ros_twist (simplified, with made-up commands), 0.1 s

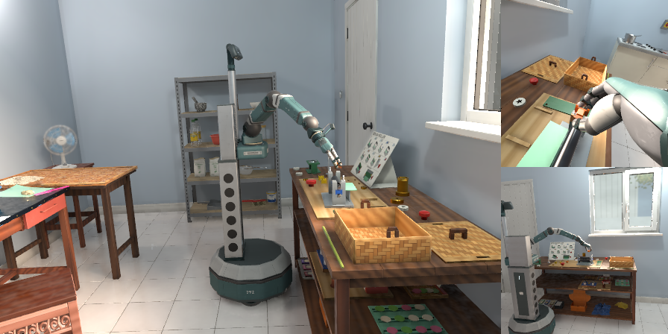R 454 -676 209, 47 -3 -88, -8 -100 -1, 21, tips 15 29 124, 24 64 126, 6 65 125. Base. Camera 108 -2320 543, -3 98 -20, 100 2 -5

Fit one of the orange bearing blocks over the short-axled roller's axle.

twist: {linear: {x: -0.009, y: -0.098, z: -0.061}, angular: {x: 0.00, y: 0.02, z: -0.05}}
gripper: {position: 0.006}
thumb: {thumb_x: 0.000, thumb_y: 0.000, thumb_z: 0.000}
index: {index_x: 0.000, index_y: 0.000, index_z: 0.000}
middle: {middle_x: 0.000, middle_y: 0.000, middle_z: 0.000}
cmd_vel: {linear: {x: 0.000, y: 0.000}, angular: {z: 0.00}}
